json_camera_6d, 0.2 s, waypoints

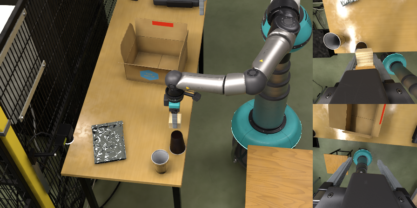R 192 -411 1923, 8 63 77, 15 -77 62, 80. L 74 61 1807, 4 64 77, 10 -77 63, 47. Camera 1603, -8 -63 -77
{"right": {"position": [0.192, -0.411, 1.923], "rotation": [-0.985, -0.072, 0.158, 0.155, -0.773, 0.616], "gripper": 0.080}, "left": {"position": [0.074, 0.061, 1.807], "rotation": [-0.994, -0.046, 0.095, 0.096, -0.769, 0.632], "gripper": 0.047}}

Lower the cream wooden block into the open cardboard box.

{"right": {"position": [0.192, -0.411, 1.924], "rotation": [-0.985, -0.072, 0.158, 0.155, -0.772, 0.616], "gripper": 0.080}, "left": {"position": [0.067, 0.012, 1.817], "rotation": [-0.969, -0.161, 0.186, 0.242, -0.757, 0.607], "gripper": 0.042}}
